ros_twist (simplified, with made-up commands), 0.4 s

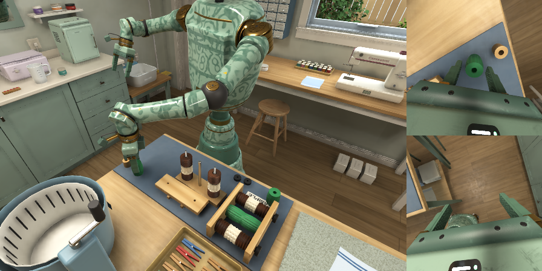R 434 -270 220, 43 8 -90, 19 -98 0, 110. L 584 209 58, 1 0 -100, -41 -91 -1, 55. Base. Camera 728 828 650, -46 -64 -62, -81 59 0

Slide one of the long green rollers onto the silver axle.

right_twist: {linear: {x: 0.000, y: 0.000, z: 0.000}, angular: {x: 0.00, y: 0.00, z: 0.00}}
right_gripper: {position: 0.110}
left_twist: {linear: {x: 0.000, y: 0.000, z: -0.005}, angular: {x: 0.00, y: 0.00, z: 0.00}}
left_gripper: {position: 0.000}
cmd_vel: {linear: {x: 0.000, y: 0.000}, angular: {z: 0.000}}
